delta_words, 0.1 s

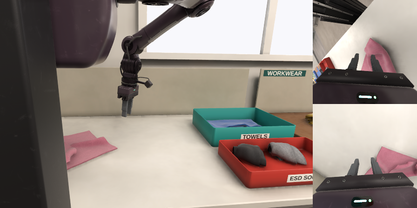R -125 257 836, -12 99 4, -28 0 -96, 36. L -393 254 576, 49 83 -27, -71 56 42, 36. Base. Camera 1210, 0 25 97, 100 -2 0

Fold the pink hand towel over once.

R left 3 down 3 near 6 cw 1 tipright 1 L left 1 up 8 away 14 tipaway 3 cw 8 tipleft 2
